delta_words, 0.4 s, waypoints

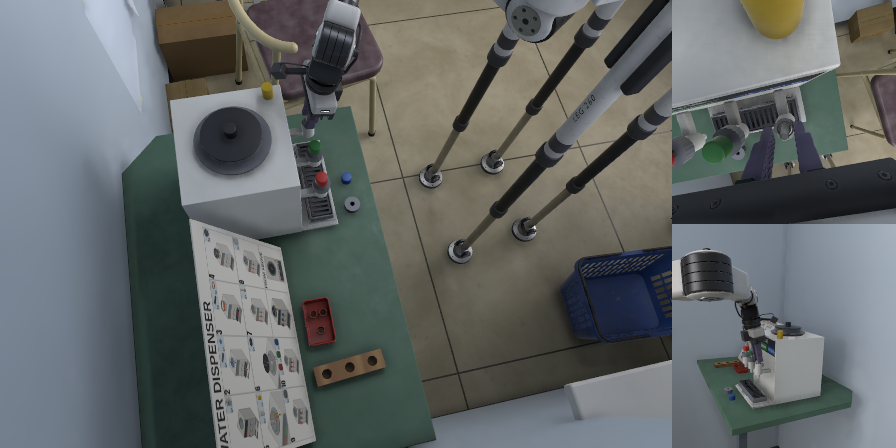R -13 934 594, -20 98 -4, -20 0 98, 24. Base. Camera 1121, 5 94 35, 100 -5 0

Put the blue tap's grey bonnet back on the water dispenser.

R right 21 up 44 open 25 B500500500
